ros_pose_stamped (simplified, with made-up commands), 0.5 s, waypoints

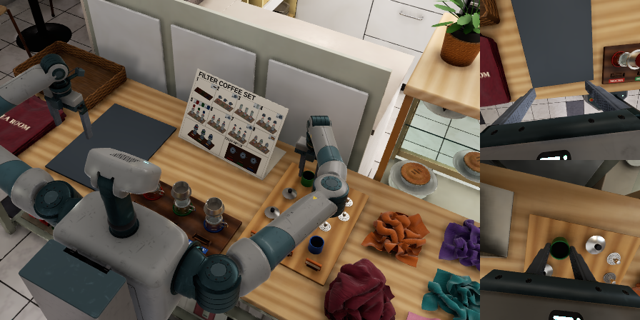R 786 -237 51, 0 0 -100, 1 -100 0, 49. L 423 543 236, 0 0 -100, 0 -100 0, 128. Base. Camera -389 -498 1381, 62 29 -73, 46 -89 3
right_pose: {position: {x: 0.7858, y: -0.2368, z: 0.0513}, orientation: {x: 1.000, y: 0.003, z: -0.001, w: 0.002}}
right_gripper: {position: 0.0488}
left_pose: {position: {x: 0.4225, y: 0.5432, z: 0.2356}, orientation: {x: 1.000, y: 0.001, z: -0.001, w: 0.001}}
left_gripper: {position: 0.1280}
base: {forward: 0.0000, left: 0.0000, turn_left: 0.000}

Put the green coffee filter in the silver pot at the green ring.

right_pose: {position: {x: 0.7547, y: -0.2091, z: 0.0868}, orientation: {x: 1.000, y: 0.003, z: -0.001, w: 0.001}}
right_gripper: {position: 0.0468}
left_pose: {position: {x: 0.4225, y: 0.5431, z: 0.2356}, orientation: {x: 1.000, y: 0.001, z: -0.001, w: 0.001}}
base: {forward: 0.0000, left: 0.0001, turn_left: 0.000}
